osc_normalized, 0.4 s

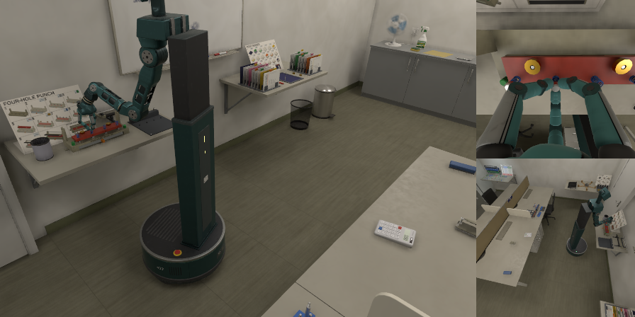R 528 57 94, 3 -1 -100, -78 -63 -2, 10, tips 0 -13 151, 12 7 152, -12 7 152. Base. Camera -908 1329 950, 32 -79 -52, -92 -39 2

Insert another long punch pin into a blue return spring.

[0.000, 0.000, -0.013, 0.000, 0.000, 0.000, 1.00, 0.000, -0.052, 0.028, 0.072, 0.044, 0.050, -0.067, 0.040, 0.046, 0.000, 0.000, 0.000]
